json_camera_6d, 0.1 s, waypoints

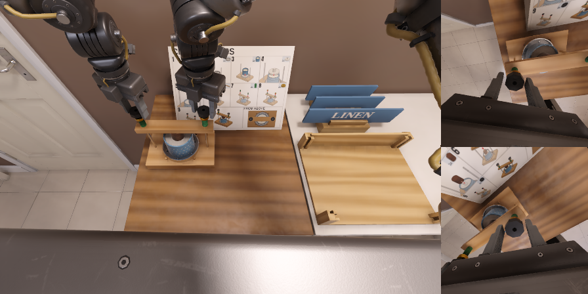R -47 -103 541, 0 52 85, 92 35 -21, 45. L -237 -102 541, 0 52 85, 93 32 -19, 45. Base. Camera 635, 0 -52 -85
{"right": {"position": [-0.047, -0.103, 0.541], "rotation": [0.403, -0.781, 0.478, 0.915, 0.345, -0.207], "gripper": 0.045}, "left": {"position": [-0.237, -0.102, 0.541], "rotation": [0.374, -0.791, 0.484, 0.927, 0.321, -0.193], "gripper": 0.045}, "base": [0.000, 0.000, 0.000]}

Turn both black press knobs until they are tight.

{"right": {"position": [-0.047, -0.103, 0.541], "rotation": [0.413, -0.777, 0.475, 0.911, 0.355, -0.212], "gripper": 0.025}, "left": {"position": [-0.238, -0.102, 0.541], "rotation": [0.387, -0.786, 0.482, 0.922, 0.331, -0.199], "gripper": 0.025}, "base": [0.000, 0.000, -0.001]}
